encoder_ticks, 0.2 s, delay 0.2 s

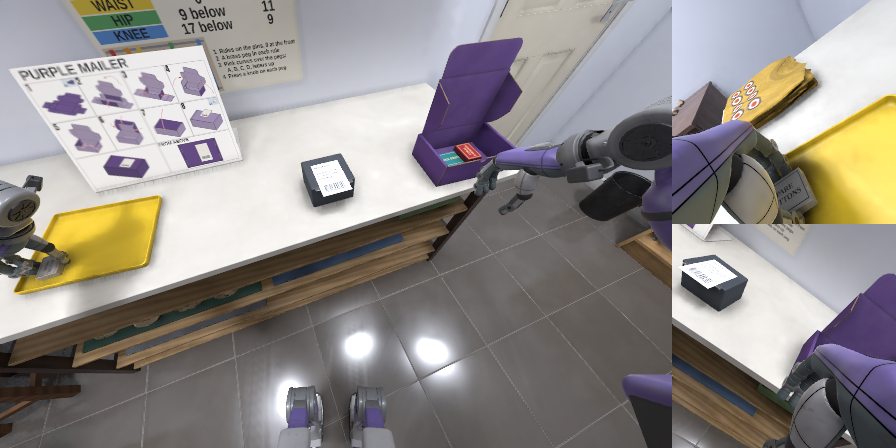R joints 41 65 -7 118 67 -77 9, 458 -320 142, -8 -3 -100, 94 34 -9, 44, tips 15 17 124, 21 76 126, 4 76 125, -13 77 122. L joints 74 80 -72 75 53 -79 117, 367 652 19, 0 0 -100, 36 -93 0, 35, tips 15 -21 124, 23 -71 126, 6 -71 125, -10 -40 61. Torso joints 427. Base. Head 0 56. Camera 159 0 492, 56 0 -83, 0 -100 0
2509,2790,1974,3387,2808,1173,2152,44,15,17,124,21,76,126,4,76,125,-13,77,122,2889,2953,1230,2899,2651,1149,3377,35,15,-21,124,23,-71,126,6,-71,125,-10,-40,61,427,0,0,2048,2048,2685

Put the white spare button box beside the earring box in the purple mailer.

2508,2790,1975,3388,2809,1174,2152,45,15,18,125,22,76,126,4,76,126,-13,77,122,2903,2972,1242,2928,2652,1124,3366,20,16,-32,122,23,-65,124,6,-65,124,-10,-41,57,427,0,0,2048,2049,2685
